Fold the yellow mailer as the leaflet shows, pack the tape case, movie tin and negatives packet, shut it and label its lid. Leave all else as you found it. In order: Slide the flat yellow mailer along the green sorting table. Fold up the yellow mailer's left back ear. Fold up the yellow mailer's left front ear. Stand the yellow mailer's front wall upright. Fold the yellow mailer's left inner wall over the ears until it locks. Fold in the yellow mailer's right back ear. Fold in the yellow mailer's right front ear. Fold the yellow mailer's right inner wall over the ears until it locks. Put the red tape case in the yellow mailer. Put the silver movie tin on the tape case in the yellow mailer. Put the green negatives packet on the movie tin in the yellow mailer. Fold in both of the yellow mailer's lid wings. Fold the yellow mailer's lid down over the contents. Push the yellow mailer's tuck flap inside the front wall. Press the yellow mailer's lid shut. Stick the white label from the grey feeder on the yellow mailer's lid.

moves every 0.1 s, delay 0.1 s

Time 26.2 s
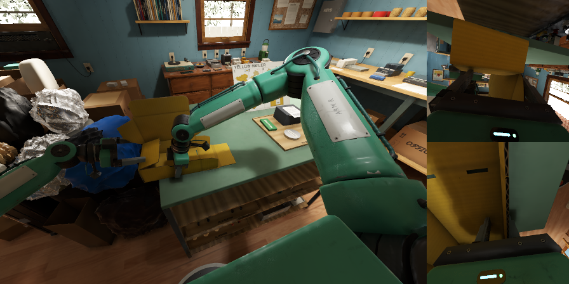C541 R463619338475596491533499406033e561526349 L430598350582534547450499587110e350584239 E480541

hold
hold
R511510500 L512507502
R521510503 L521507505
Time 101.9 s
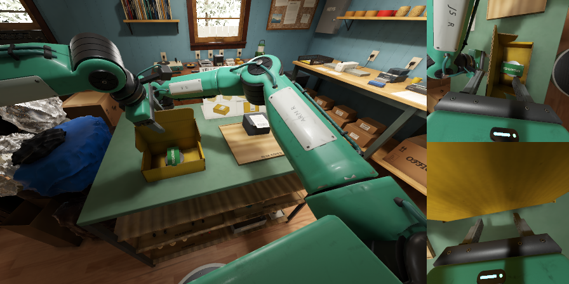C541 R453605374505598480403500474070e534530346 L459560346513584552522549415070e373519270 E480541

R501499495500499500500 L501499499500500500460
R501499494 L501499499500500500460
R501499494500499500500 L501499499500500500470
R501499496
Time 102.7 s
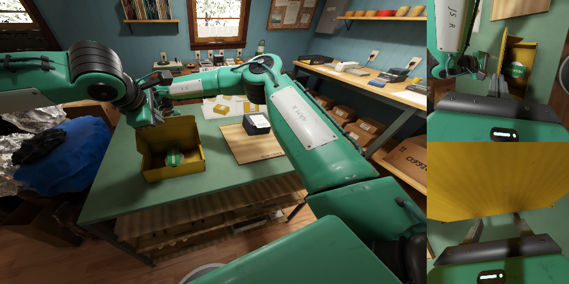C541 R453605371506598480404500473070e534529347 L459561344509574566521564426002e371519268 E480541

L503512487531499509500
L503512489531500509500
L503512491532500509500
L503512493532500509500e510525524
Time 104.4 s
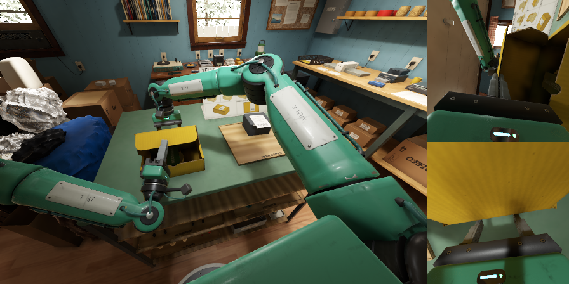C541 R453606371506598480404500473070e534529346 L461575338500468595491594532002e378552286 E480541

L502512499497498498500e498521500
L502512500495497498500e498520500
L502514498487495496500e499518500
L502516495479493493500e502513502
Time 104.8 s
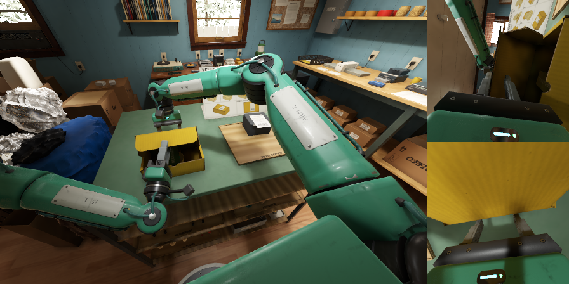C541 R453605372506598480404500473070e534529347 L461579338495474597492596525030e379559286 E480541

L502516494474493492500e504508502
L502516495473493493500
L502515495472493494500e505503503
L502515495472493495500e504498504
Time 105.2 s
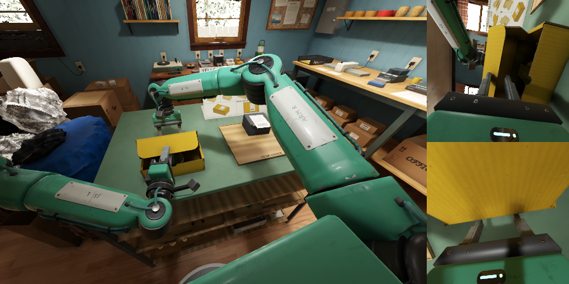C541 R453606372506598480404500473070e534529347 L461586336484510598503599490030e381563288 E480541

L502516494472493495500e505499504
L502518494472494495500e502503502
L502520494473496495500
L502521495475498495500
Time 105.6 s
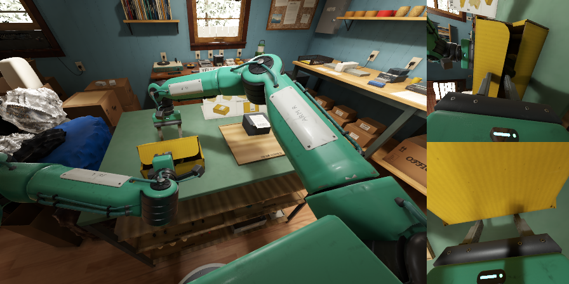C541 R453605372506598480404500473070e534529346 L462593333477548585513588454030e383563289 E480541

L502522494484499496500
L502520494
L501513495
L500505498499500500500
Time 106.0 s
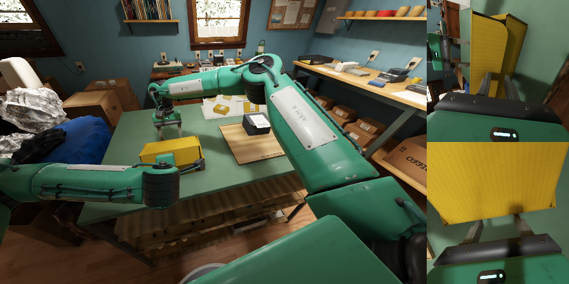C541 R453605372506598480404500473070e534529346 L463601331479564574517577439030e383568289 E480541

L500501500
hold
R500497499
R500487499
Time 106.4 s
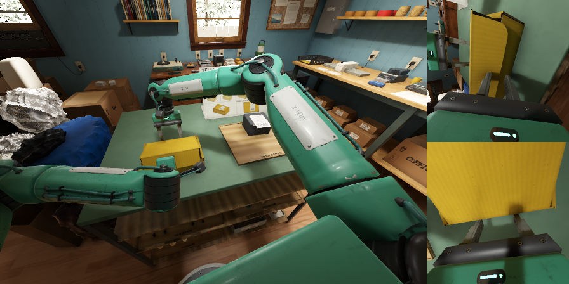C541 R453605372506598480404500473070e534529346 L463602331479564574517577438030e383568289 E480541

R501476499
R503475491503500501500
R505479482506500502500
R507483476507500502500e517475494
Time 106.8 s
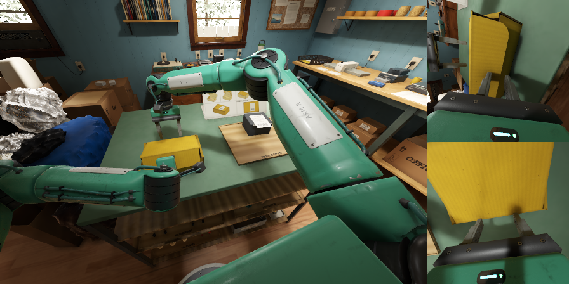C541 R454597369505598483404500473070e538522345 L463602331479564574517577438030e383568289 E480541

R507484474507500502500e516474492
R508489470509500503500
R508496468511500503500
R507505477508500502500
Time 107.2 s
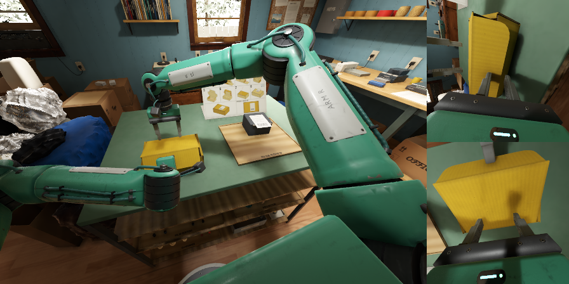C541 R457592358501600495404500473070e546511341 L463602331479564574517577438030e382568289 E480541

R503512488 L500499498
R501515496 L502496493
R501515497 L503493488e502488503
R501512498 L504492487e503481504
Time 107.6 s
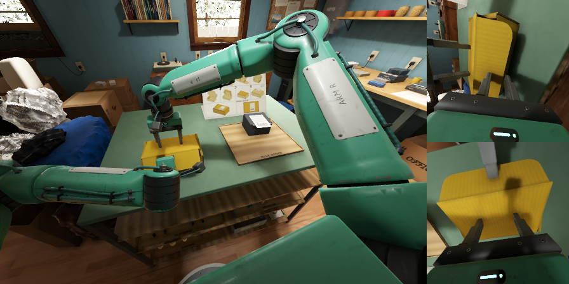C541 R458597354500600500404500473070e546510341 L463601329479564574517577438030e383566289 E480541

R501511498 L503492491e502481503
R500510499 L502494494e502484502
R500510499 L502493495e501484502
R500509499 L502493495e501486502
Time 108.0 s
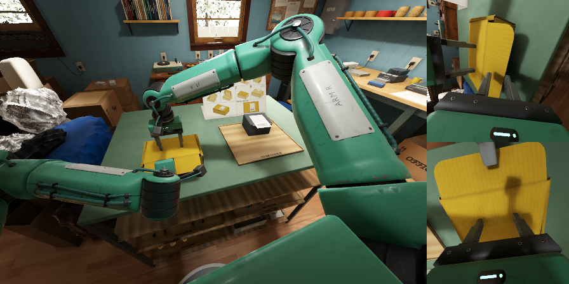C541 R458599354501600500404501473070e545512342 L464598325479564573517576438030e384559291 E480541

R500508499 L502494495e502485501
L502497496
L501499498
hold
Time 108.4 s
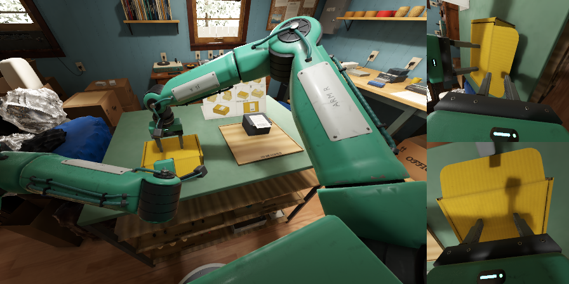C541 R458601354501600501404501473070e545512342 L465597324479564574517577438030e385556292 E480541

hold
R499494503 L502495490495500499500e498487499
R497483509 L504492479491501498500e498475498
R495477520497501500500 L505490474489501497500e501472497
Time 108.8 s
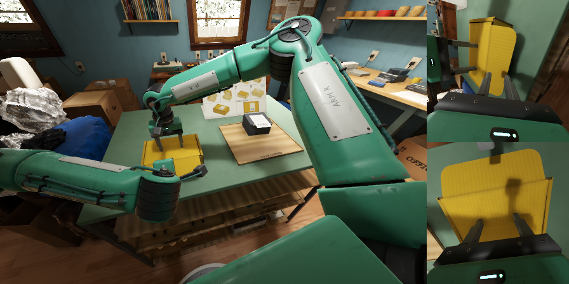C541 R458598355501600500404501473070e545511341 L466595320481569570518572433030e385550291 E480541

R493481528493501499500 L505491475489500497500e498472496
R490493536490500498500 L503494484492500498500
R490504540489500497500
R491514536490500497500
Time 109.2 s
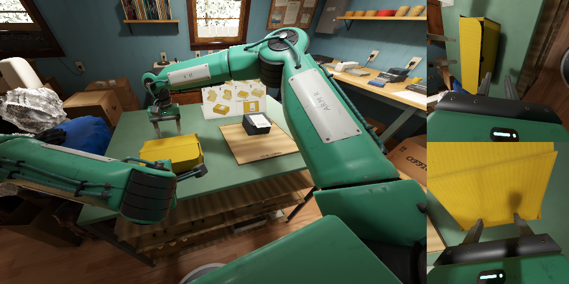C541 R454594369504599487404500473070e538520344 L467593313483577562520564426030e385542290 E480541

R494520526493500498500
R498524511
R500525501500500500500
R501517498
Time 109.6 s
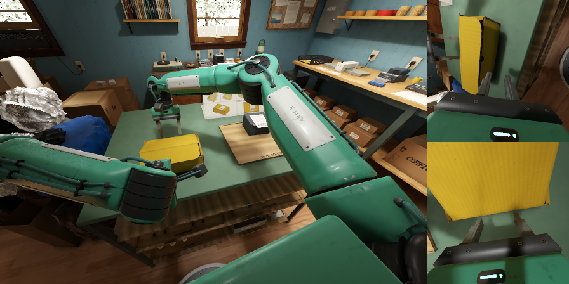C541 R452604376506598480404500473070e531530346 L467593313483577562520564426030e386542290 E480541

hold
hold
hold
hold
L498481510497500499530e494475489
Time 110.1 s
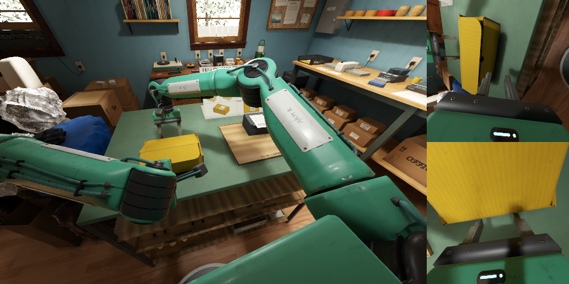C541 R452606376506598480404500473070e531531346 L467593313483577562520564426030e385542290 E480541

L496465521493500498500e488464482
L494461529491500498500e486473482
L493472531490500498500
L491485535491500497500
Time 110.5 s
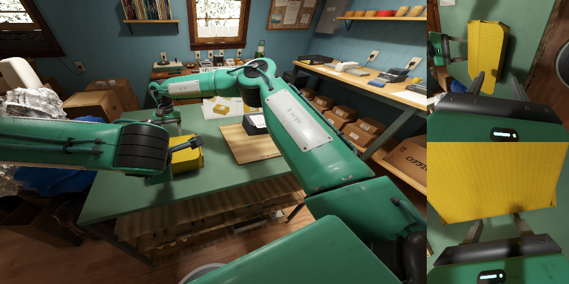C541 R452606376506598480404500473070e531531346 L464580324485584552522554419060e381532284 E480541

L491497534492500497500
L493508525494500498500
L497515515496500499500
L499519508
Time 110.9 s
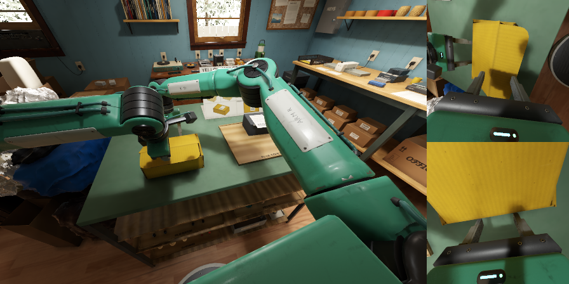C541 R452606376506598480404500473070e532531346 L461582335488589544524545414060e380536284 E480541

L500519506
L499513507502500501500
L498508508502500501500
L497503511
